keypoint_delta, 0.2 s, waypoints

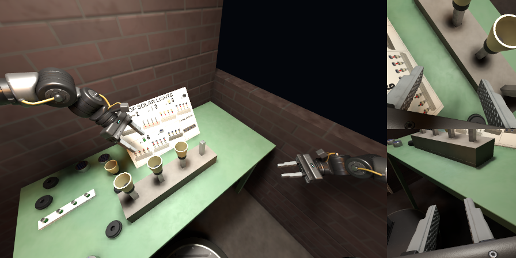R 391 564 302, -95 32 5, 2 -8 100, 35. L -226 430 360, 53 85 -3, -14 5 -99, 74. Base. Camera 663, 0 71 70, 100 0 0

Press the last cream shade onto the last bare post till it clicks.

R500500500 L450517500485508502489507502 B500500500
